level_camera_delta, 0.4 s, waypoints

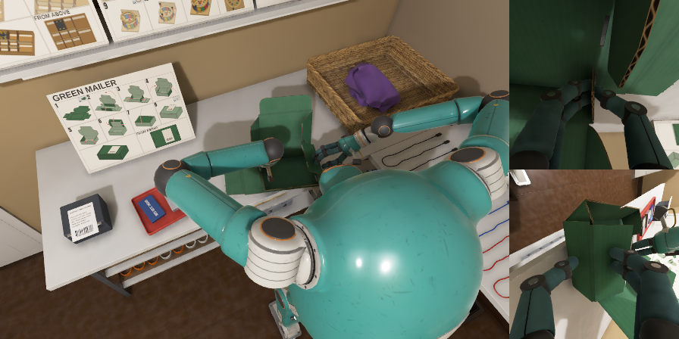R 254 860 616, -73 67 -13, -66 -74 -12, 46, tips 0 -32 146, 12 31 146, -12 32 147. L 38 898 632, -10 90 42, -97 -1 -22, 0, tips 0 6 145, 12 -8 146, -12 -7 145. Base. Camera 936, 1 83 56, 100 -2 0

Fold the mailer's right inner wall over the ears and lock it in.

R496504494501501492491t500505500i500496500m500495500 L499507500498500500500t500479488i500524485m500515494 B500500500
